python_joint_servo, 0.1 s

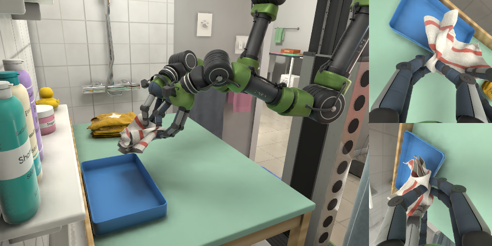R joints -15 13 99 17 -49 156, 662 -35 959, 41 14 -90, -74 -52 -42, 0, tips 0 -12 144, 12 4 147, -12 3 146. L joints -13 13 101 28 -66 119, 648 57 957, 44 1 -90, 38 -91 18, 0, tips 0 16 143, 12 -2 146, -12 0 145. Torso joints 655. Base. Camera 890 697 1238, -41 -85 -34, -91 42 3
right.servo_j([-0.263, 0.222, 1.733, 0.297, -0.851, 2.718])
right.gripper.move(0.000)
right.move_thumb(0.000, -0.012, 0.144)
right.move_index(0.012, 0.004, 0.147)
right.move_middle(-0.012, 0.003, 0.146)
left.servo_j([-0.229, 0.231, 1.763, 0.482, -1.152, 2.076])
left.gripper.move(0.000)
left.move_thumb(0.000, 0.016, 0.143)
left.move_index(0.012, -0.002, 0.146)
left.move_middle(-0.012, 0.000, 0.145)
torso.move(0.655)
base.move(0.000, 0.000, 0.000)

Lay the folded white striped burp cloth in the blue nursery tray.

right.servo_j([-0.290, 0.321, 1.589, 0.228, -0.811, 2.793])
right.move_thumb(0.000, 0.017, 0.127)
right.move_index(0.012, -0.020, 0.132)
right.move_middle(-0.012, -0.019, 0.133)
left.servo_j([-0.165, 0.323, 1.627, 0.564, -1.178, 1.986])
left.move_thumb(0.000, -0.012, 0.129)
left.move_index(0.012, 0.022, 0.132)
left.move_middle(-0.012, 0.021, 0.132)
